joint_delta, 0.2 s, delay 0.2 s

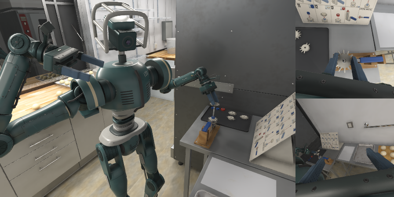R joints 43 78 42 134 -52 87 31, 230 -243 553, 67 64 -37, 67 -74 -8, 110. L joints -41 38 66 132 -108 87 -8, 279 488 198, 57 -1 -82, -2 -100 0, 34. Torso joints 487. Base. Camera 721 -463 677, -68 60 -41, 68 73 -5

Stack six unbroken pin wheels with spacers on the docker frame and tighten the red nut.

L499493488500491491496466 B500500500
